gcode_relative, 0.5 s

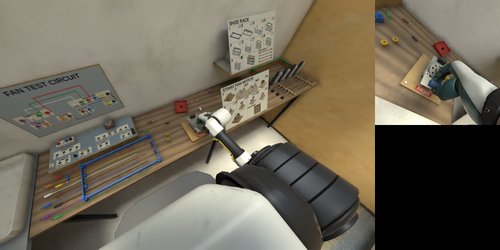R 397 -335 900, 0 0 -100, 100 1 0, 12, tips 15 34 124, 24 60 126, 6 61 125, -10 43 56, -22 42 51. Base. Head -29 55. Camera 53 -37 1553, 50 -28 -82, -49 -87 0

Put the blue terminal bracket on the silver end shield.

G91 G1 X1.2 Y-0.4 Z-5.3 A0.2 B0.0 C-1.7 S0.0
